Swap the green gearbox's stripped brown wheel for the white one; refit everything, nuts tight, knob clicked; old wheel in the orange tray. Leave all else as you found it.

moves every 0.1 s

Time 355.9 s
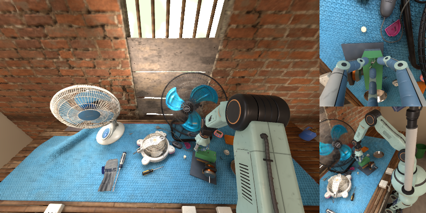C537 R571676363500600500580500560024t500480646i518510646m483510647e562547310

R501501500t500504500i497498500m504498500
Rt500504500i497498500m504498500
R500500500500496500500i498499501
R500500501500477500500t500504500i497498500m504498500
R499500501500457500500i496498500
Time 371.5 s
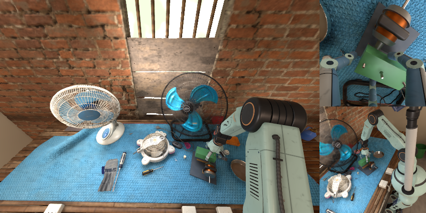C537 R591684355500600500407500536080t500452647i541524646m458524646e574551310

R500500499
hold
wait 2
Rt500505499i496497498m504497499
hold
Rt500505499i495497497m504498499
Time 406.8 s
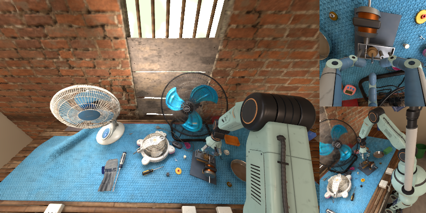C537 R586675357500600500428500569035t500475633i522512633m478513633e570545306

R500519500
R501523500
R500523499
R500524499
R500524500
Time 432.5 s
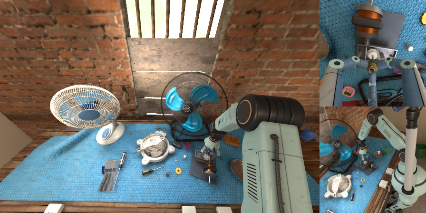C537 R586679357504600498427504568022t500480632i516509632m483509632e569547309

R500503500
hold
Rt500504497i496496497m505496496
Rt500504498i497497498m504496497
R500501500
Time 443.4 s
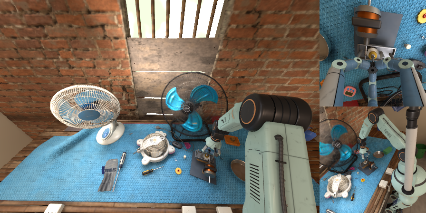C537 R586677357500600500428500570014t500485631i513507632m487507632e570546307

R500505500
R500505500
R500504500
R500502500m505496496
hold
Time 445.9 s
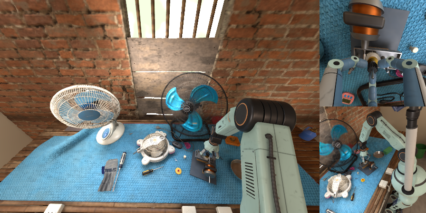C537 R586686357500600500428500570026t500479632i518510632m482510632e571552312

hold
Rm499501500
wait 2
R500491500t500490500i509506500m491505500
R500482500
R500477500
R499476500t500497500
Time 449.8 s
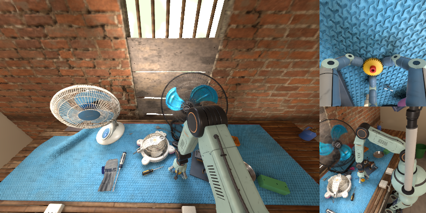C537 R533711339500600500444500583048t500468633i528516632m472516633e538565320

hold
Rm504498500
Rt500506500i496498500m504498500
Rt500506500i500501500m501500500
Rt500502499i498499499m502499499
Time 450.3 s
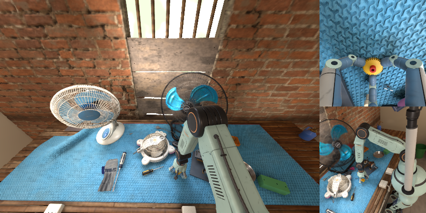C537 R533711339500600500444500583038t500474633i524514633m476514633e538564320

Rt500503498i494496497m506496497
Rt500505496i490494494m510494494
Ri490494495
Rt500506497
hold
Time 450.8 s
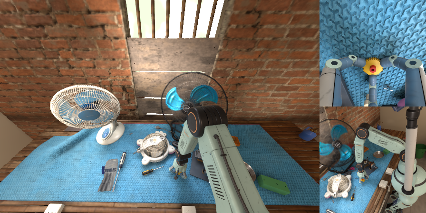C537 R533711339500600500444500583036t500474632i523513632m477513632e538564320

Rm508495496
hold
hold
R500496500
R500488500
R500474501
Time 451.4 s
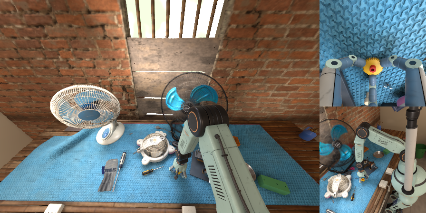C537 R533709338500600500444500583036t500474632i523513632m477513632e538562319

R501461501
R506452503
R513451506
R523455511
R532462516
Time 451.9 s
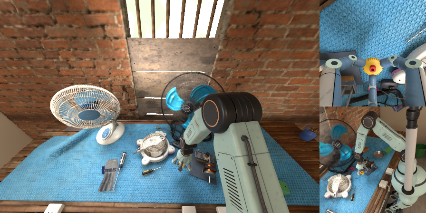C537 R539684341500600500444499583036t500474632i523513632m477513632e544543307

R540473519
R546480522
R547485522
R548487523
R548489523
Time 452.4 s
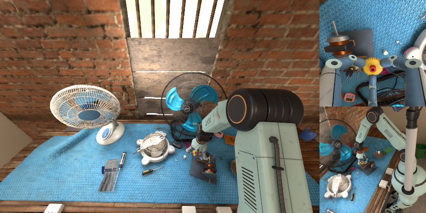C537 R563673353499600500444500583036t500474632i523513632m477513632e558540304

R545493521
R533507515
R520519509
R509520505
R502513501
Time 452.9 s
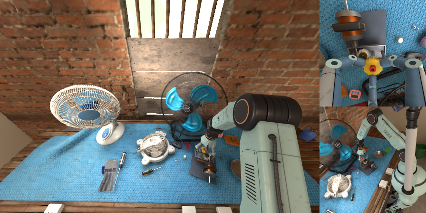C537 R579677360500600500444500583036t500474632i523513632m477513632e566547308

R500509499
R500508500
hold
hold
Rt500506496i491496496m508496496
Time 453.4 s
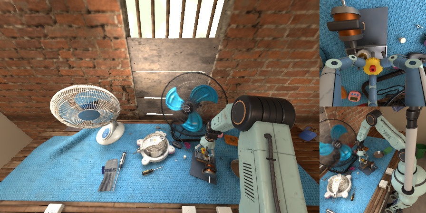C537 R579680360500600500444500583036t500474632i523513632m477513632e567549310

hold
hold
R500502500498500501500
R499504499496500501500
R499505500
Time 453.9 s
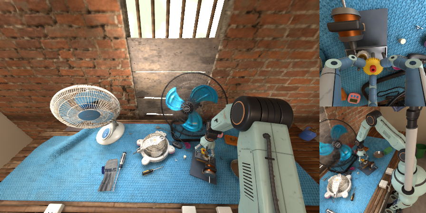C537 R579681360499600498444501583036t500474632i523513632m477513632e567550311

R500505500
R500505500
R500505500
R500505501
R500505500
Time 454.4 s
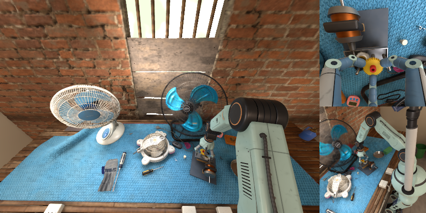C537 R579684360499600496444502583036t500474632i523513632m477513632e567552313

R500503500
hold
hold
R500504500
R500507500
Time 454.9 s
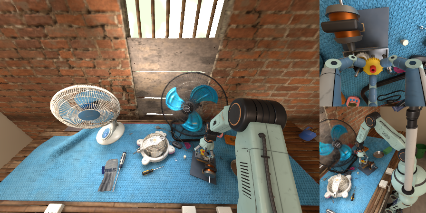C537 R579685360499600497444502583036t500474632i523513632m477513632e567553313

R500505500
hold
R500501500
hold
Rt500505498i493497497m506497498
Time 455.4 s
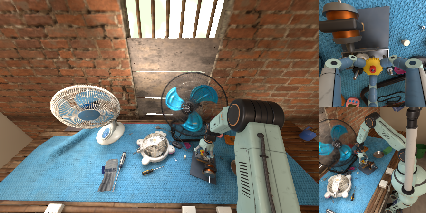C537 R579687360499600497444502583036t500474632i523513632m477513632e567554314

Rt500502499i497499499m502499499
R500500500t500499500i501500500m499500500
Rt500497500i503501500m497501500
Rt500496500i503502500m497502500
hold
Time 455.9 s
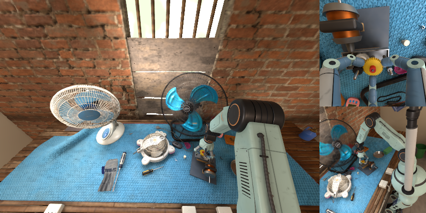C537 R579687360499600497444502583042t500471632i526514632m475514632e567554314

Rt500498500
hold
Rm499500500
hold
R500499500t500499501
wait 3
R500491500
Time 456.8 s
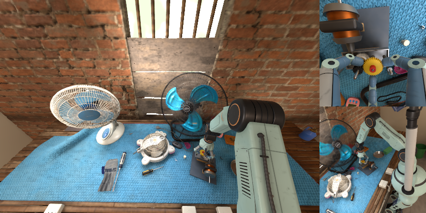C537 R579686360499600497444502583046t500469633i527515632m473515632e567554314

R500481500i501500500
R500475500
R501473500
R508473498
R517476494
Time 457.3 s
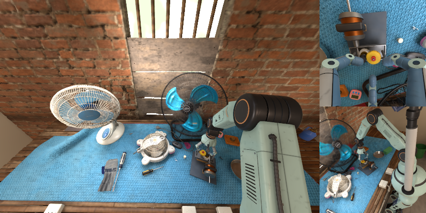C537 R580673360499600497444502583047t500469633i528515632m473515632e567545307

R527486489
R533496486
R529500488
R520500492
R509500496
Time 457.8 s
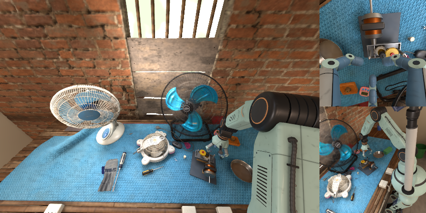C537 R593670354499600497444502583047t500469633i528516632m473515632e573543303

hold
hold
Ri500500501m500500501
Rt500494505i505503506m495503506
Rt500481512i518511513m481511513
Rt500462514i529517514m471517514
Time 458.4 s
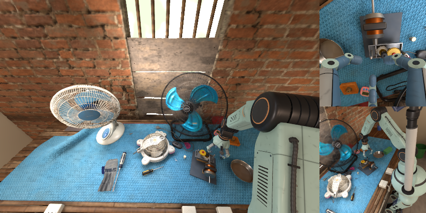C537 R595670353499600497444502583061t500462638i534519639m467519639e574543303

Rt500459509i533520509m466520509
Rt500469502i527516502m473516502
hold
hold
Rt500498499
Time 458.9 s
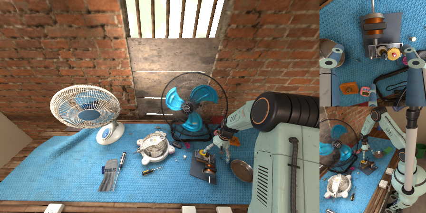C537 R595670353499600496444502583142t500419647i570541647m430541647e574543303

R502499500t500505500i495497500m505497500
R507495498500499500500t500514500i490494500m510494500
R515492494500497500500m509494500
R528498488500495500500t500509499i492495499m509495499
R539507483500493500500t500505499i491495499m509495499
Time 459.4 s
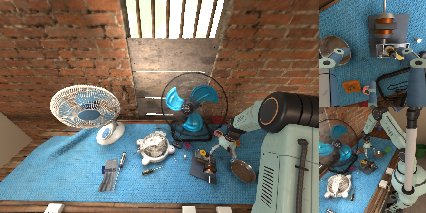C537 R602668351499600497441502580121t500432647i560535647m440534647e577542301

R544511482500492500500t500504500i491495500m509495500
R546512481501492500500t500505500i490494500m510494500
R546511481501492500500t500506500i490494500m511494500
R545511481500492500500t500508500i490494500m510494500
R545512481500492499500t500508500i496498500m504498500
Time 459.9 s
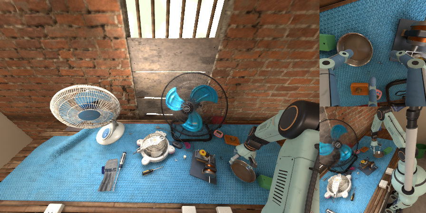C537 R629675339499600497428501569090t500442647i544526647m456525647e592547298

R546512481501492499500t500508500i496498500m503498500
R546512480501492500500t500508500
R545511480500492500500t500498500i496497500m505497500
R545511481500492499500t500503500i490494499m510495499
R545512481501492499500i498498500m502499500
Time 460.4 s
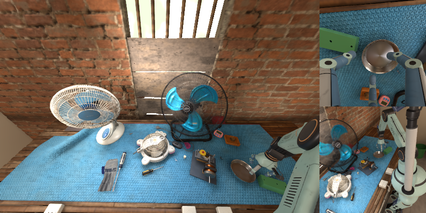C537 R655681328499600498418500557075t500449647i537521646m463521646e607555294

R545512481501492499500t500510499i494496499m506497499
R545511481501492499500t500502500i505503500m495503500
R545512481500492499500
R545512481500492499500
R543511482501492499500
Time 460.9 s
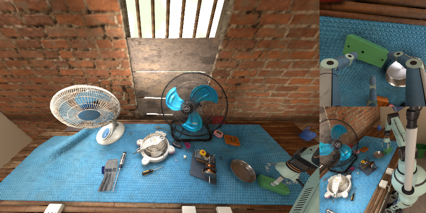C537 R680688318499600499410500543078t500452647i541523646m459524646e621568287

R541510483501493499500
R531508487500495499500
R520506492500496499500
R510503496
R503500499
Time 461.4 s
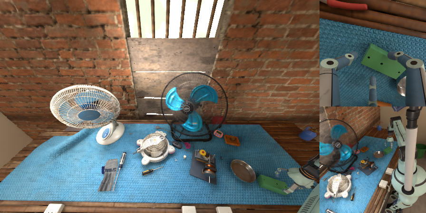C537 R692691313500600500407500536079t500452647i541524646m459524646e629578283

hold
R500500500
R499501500
R496505501
R493510503501499500500
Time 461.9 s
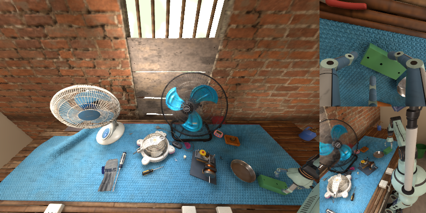C537 R691692313500600500407501536079t500452647i541524646m459524646e629578283

R495515502
R498516501
R500515500
R500512500
R500507500
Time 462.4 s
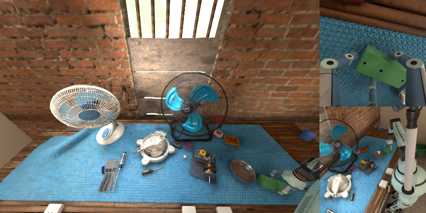C537 R690700314500600500406500535079t500452647i541524646m459524646e630583284

hold
R500500500
hold
Rt500505500i496498500m504497500
hold
Rt500505500i496498500m504497500
Rt500505500i496498500m504498500
